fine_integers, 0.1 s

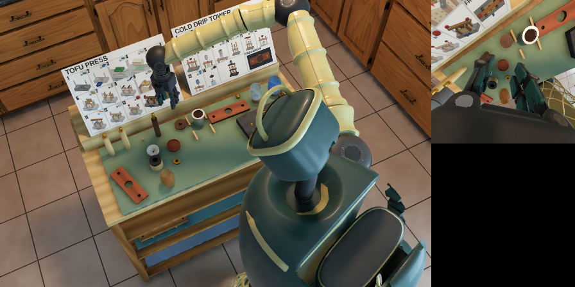R 787 -151 235, -2 0 -100, -93 -37 2, 42. Base. Camera -193 465 1627, 42 -36 -83, -71 -70 -6
78742,-15131,23510,25950,-17578,-278,4245,0,0,0

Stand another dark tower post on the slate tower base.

81762,-11213,23378,27238,-15638,-206,4246,-3,1,1
